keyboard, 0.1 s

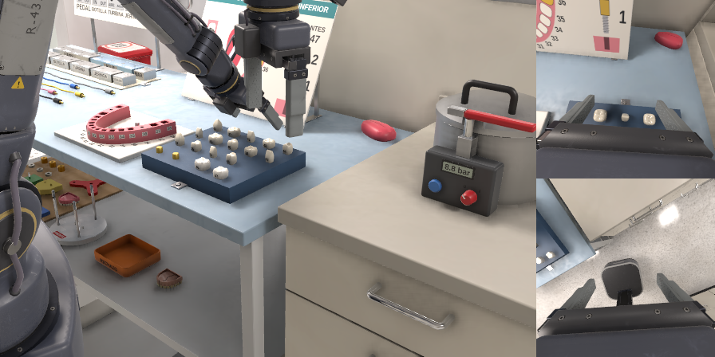R 5 258 761, 0 100 1, 42 1 -91, 110. L -29 429 1233, 44 75 50, 75 0 -66, 110. Base. Camera 511, 0 42 91, 100 1 0

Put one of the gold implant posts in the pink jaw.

L> a4 r5 s3 q1
